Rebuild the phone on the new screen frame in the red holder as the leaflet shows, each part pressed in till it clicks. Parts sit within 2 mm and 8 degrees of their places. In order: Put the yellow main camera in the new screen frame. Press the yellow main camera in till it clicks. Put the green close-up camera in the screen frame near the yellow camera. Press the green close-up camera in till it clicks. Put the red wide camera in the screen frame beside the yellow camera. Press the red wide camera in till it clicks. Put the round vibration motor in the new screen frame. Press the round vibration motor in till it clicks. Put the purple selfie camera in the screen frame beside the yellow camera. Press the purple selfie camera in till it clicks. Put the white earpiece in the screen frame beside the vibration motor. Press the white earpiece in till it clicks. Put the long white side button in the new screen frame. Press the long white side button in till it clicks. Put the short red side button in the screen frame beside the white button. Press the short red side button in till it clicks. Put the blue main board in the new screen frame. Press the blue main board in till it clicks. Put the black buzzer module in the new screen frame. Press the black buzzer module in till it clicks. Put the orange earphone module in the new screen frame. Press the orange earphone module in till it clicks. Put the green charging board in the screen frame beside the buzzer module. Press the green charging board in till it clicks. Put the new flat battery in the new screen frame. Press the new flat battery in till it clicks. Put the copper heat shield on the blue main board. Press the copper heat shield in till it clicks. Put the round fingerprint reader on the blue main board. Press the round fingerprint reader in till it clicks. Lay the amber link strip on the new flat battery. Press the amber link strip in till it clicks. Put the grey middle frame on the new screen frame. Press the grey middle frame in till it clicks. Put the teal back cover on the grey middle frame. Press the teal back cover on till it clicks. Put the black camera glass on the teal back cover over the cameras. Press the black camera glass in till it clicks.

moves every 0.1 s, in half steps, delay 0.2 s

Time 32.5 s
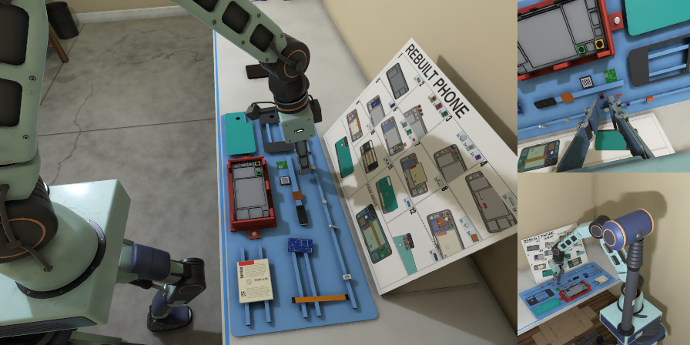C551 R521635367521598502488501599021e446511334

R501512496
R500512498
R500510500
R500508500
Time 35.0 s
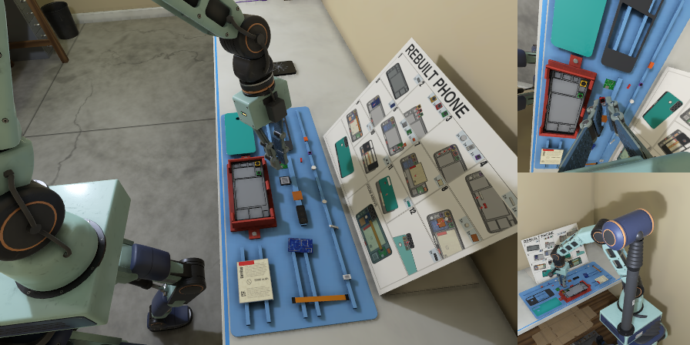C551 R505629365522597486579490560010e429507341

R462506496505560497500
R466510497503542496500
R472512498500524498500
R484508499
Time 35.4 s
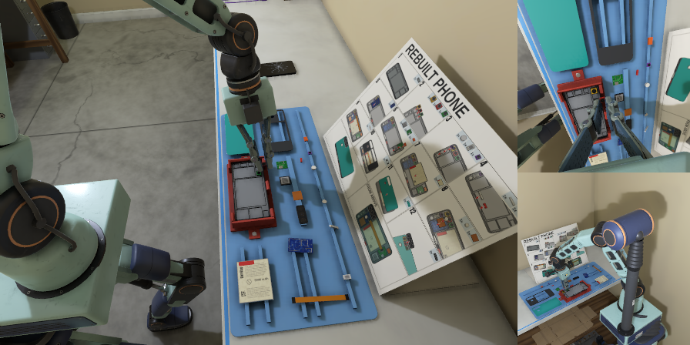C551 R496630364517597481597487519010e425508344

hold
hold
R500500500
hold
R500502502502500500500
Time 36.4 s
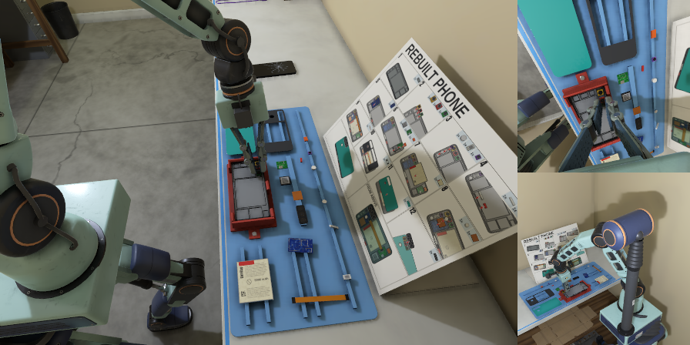C551 R493632364517597482598485512010e423508345

hold
hold
hold
R500500500500500500504
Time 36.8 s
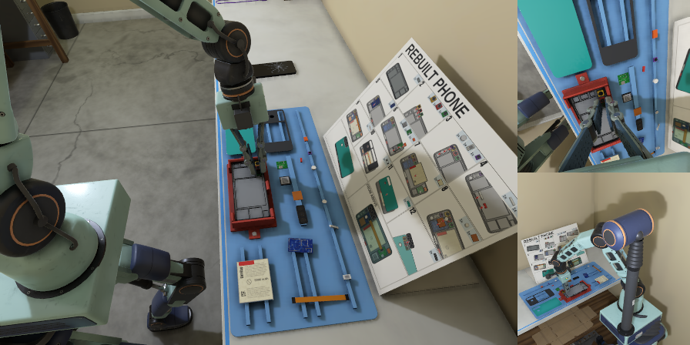C551 R493633364517597482598485512010e423508345

hold
hold
hold
R502498500504500503500
R502490502507500506500
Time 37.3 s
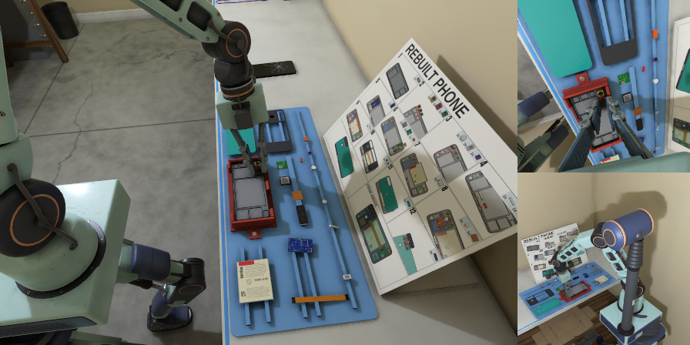C551 R493633364517597482598485512014e423508345

R502488502512498511500
R501494504521498519500
R503500505522498521500
R503498505519498516500
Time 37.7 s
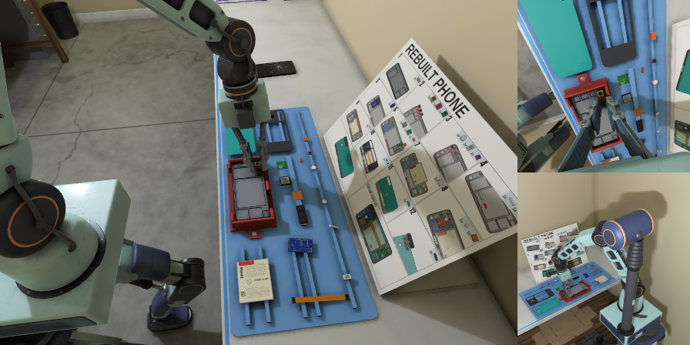C551 R494631365511599488599490512014e427506340

R501498504511500508500
R502498502505500503500
R500500500
hold
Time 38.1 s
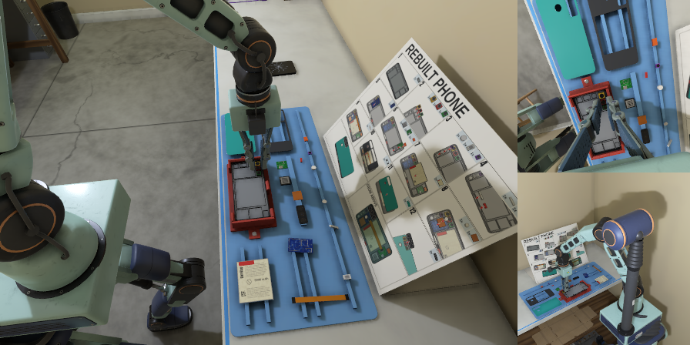C551 R494631366501600500599499512014e431506337

hold
R497506495498500500486
R493512492
R495514493
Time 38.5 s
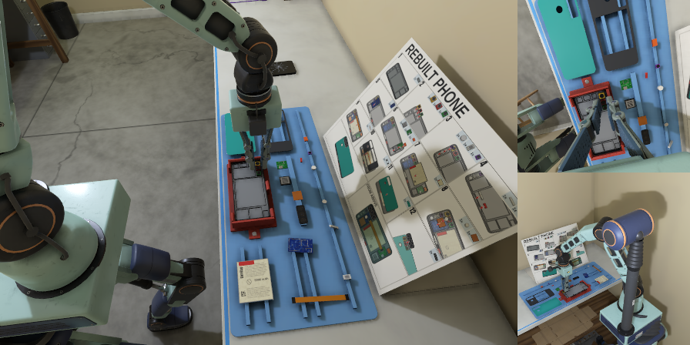C551 R494631365501600500599499512014e431506337

R496514497
R500512500
R500514500
R500518500
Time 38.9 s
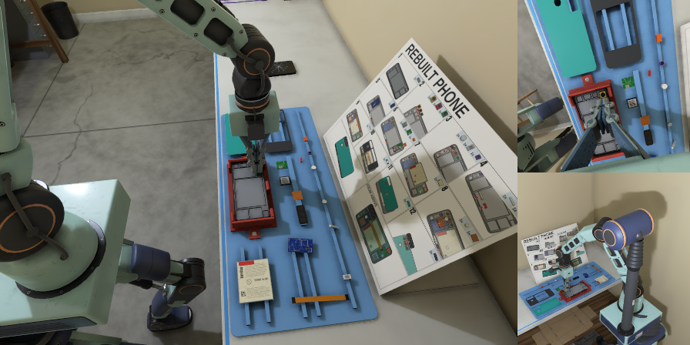C551 R493633364501600500599499512000e431506338

R500518500
hold
hold
R500512500
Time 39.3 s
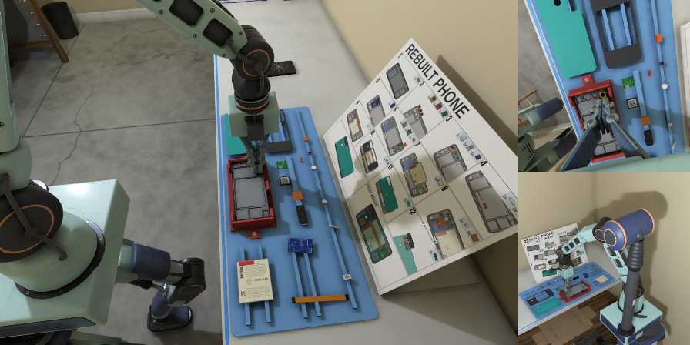C551 R493634364501600500599499512000e431507338

R498506500
hold
R500504500
hold
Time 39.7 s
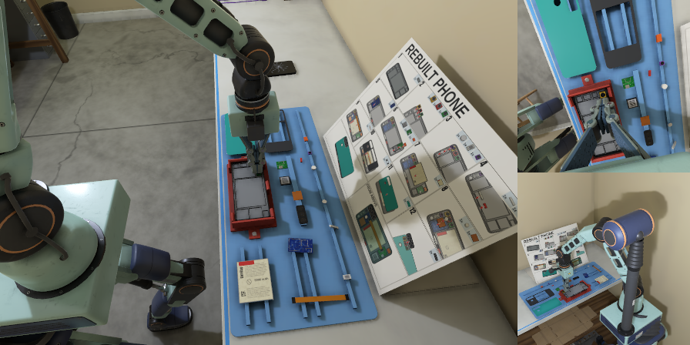C551 R493634364501600500599499512000e431507338

hold
R505492497500492500513
R511478494500482500500
R530474486500462500500
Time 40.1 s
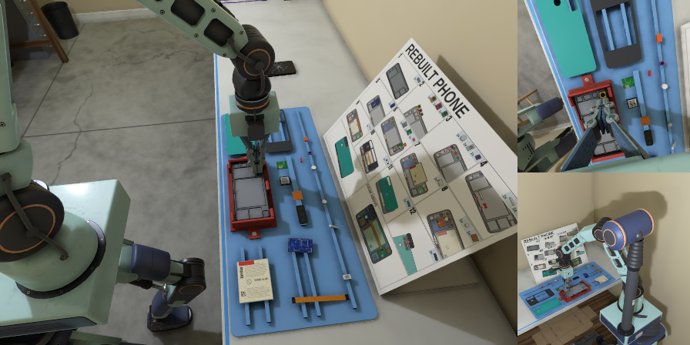C551 R493634364501600500599499512000e431507338

R546480477500444502500
R557488471500436502500
R557494471500434500500
R555496473500434500500
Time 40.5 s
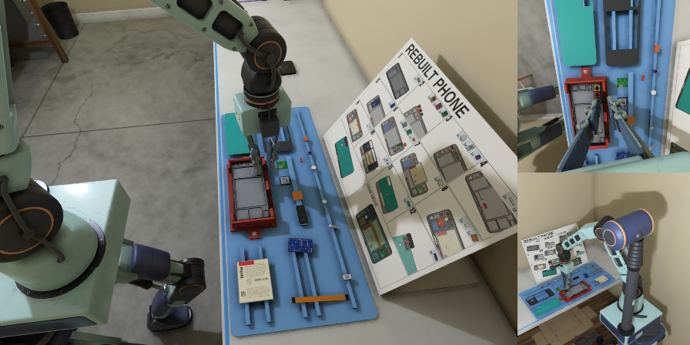C551 R499629361501600500593500538019e434506335

R557498471500434500500
R557502471500434500500
R555504471500434498500
R555506473500434498500
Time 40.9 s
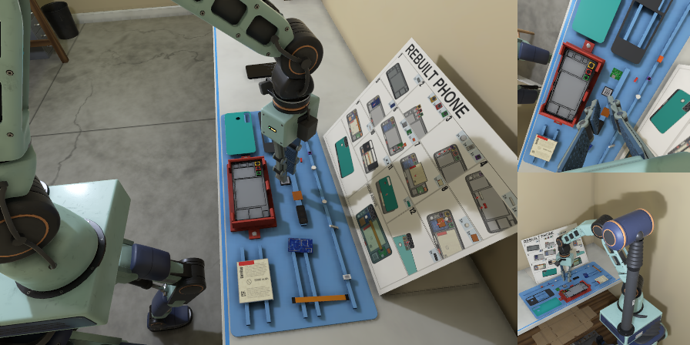C551 R513628354500600499558501581019e445510332

R555508471500434500500
R555512473500436500500
R552516474500440498500
R541522478500460498500
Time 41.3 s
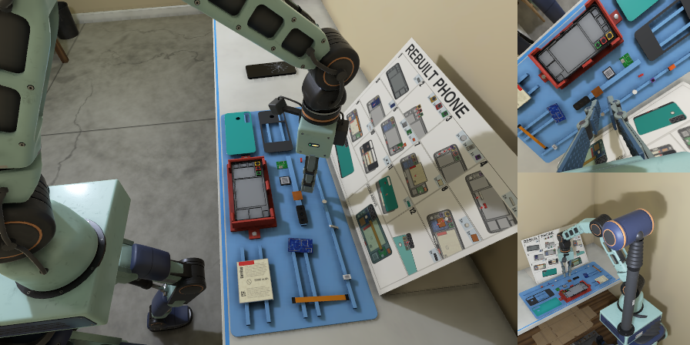C551 R523629348500600499519501598019e451513330

R530522484500482500500
R516514493
hold
R500500500500500498500
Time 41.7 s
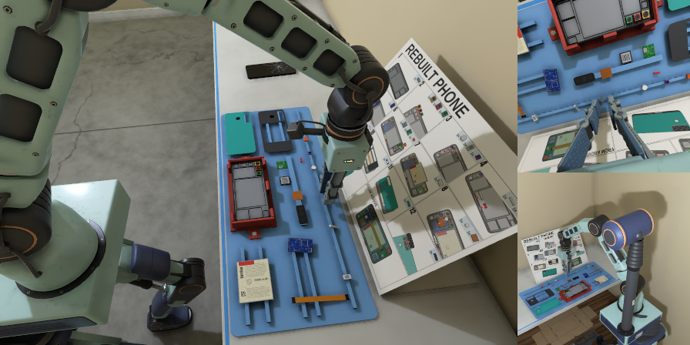C551 R532634344500600499489501599019e460517328

hold
hold
hold
R500504500
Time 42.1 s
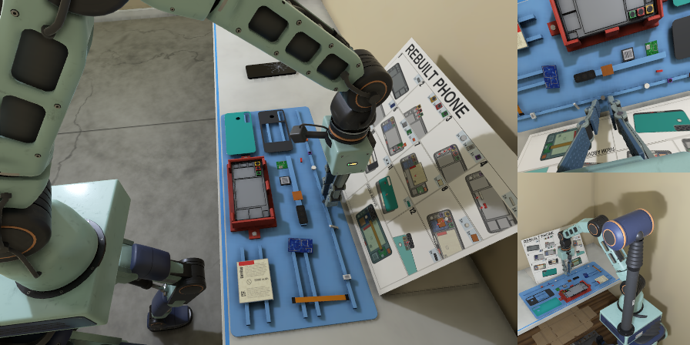C551 R533634343500600499488501599019e460518328

R500510500
R500512500
R500512500
R500510500
R500510500
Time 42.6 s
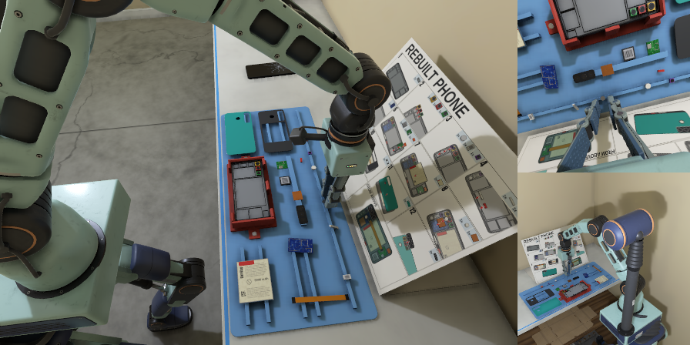C551 R533636343500600499488501599019e461518328

hold
hold
R500504500500500500491
R500504500500500500491
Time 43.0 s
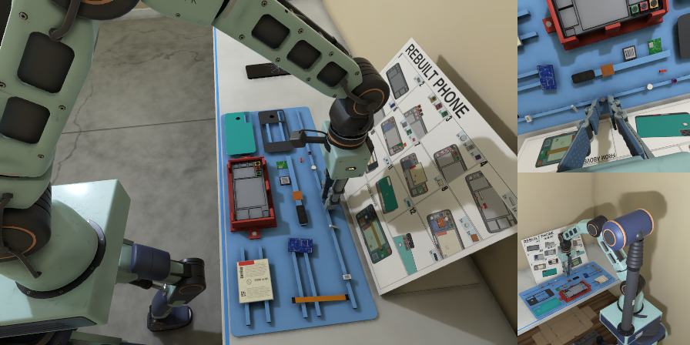C551 R533637343500600499488501599019e461519328

R500504500500500500491
R500502500500500500496
hold
hold
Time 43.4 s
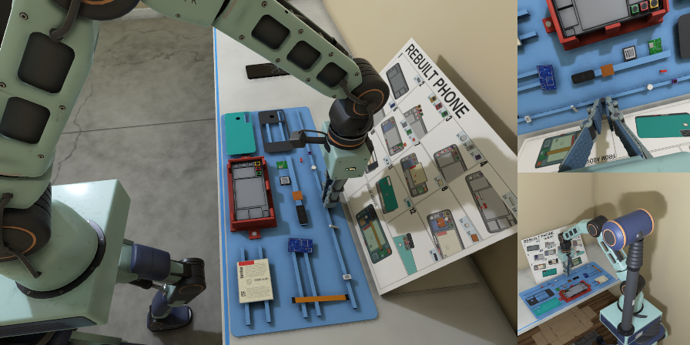C551 R533638343500600499488501599010e461519328

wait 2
R496484501502500500500
R489468506
R463458519506500501500
R436462532510500502500
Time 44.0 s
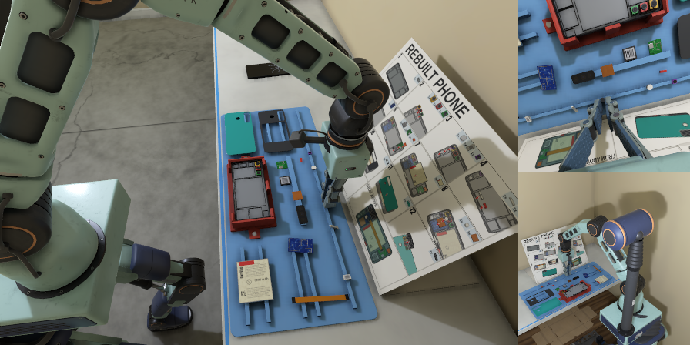C551 R533637343500600500488500599009e461518328

R417470538512500500500
R410480540514500501500
R409488542514500503500
R414494541511500504500
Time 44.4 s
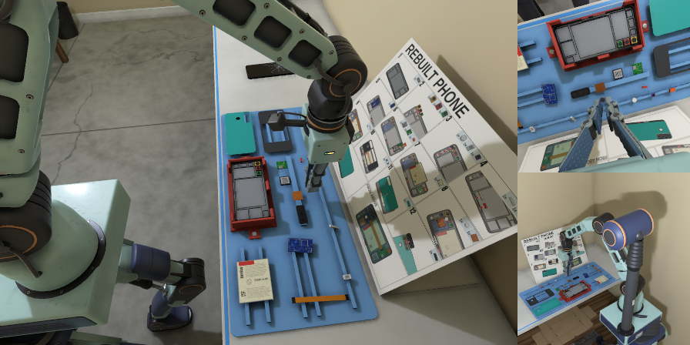C551 R521629349500600506488494599009e450510325

R411500543512500502500
R409504542514500503500
R414510539514500503500
R423516537512500502500
